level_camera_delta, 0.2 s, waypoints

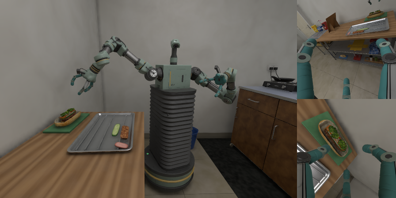R -439 164 898, -65 76 0, -39 -33 86, 84, tips 0 -50 147, 43 25 147, -43 25 146. L 423 134 950, -80 27 -54, -58 -12 80, 142, tips 0 82 147, 71 -41 147, -71 -41 147. Base. Camera 389, 0 24 97, 100 -1 0

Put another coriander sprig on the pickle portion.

done
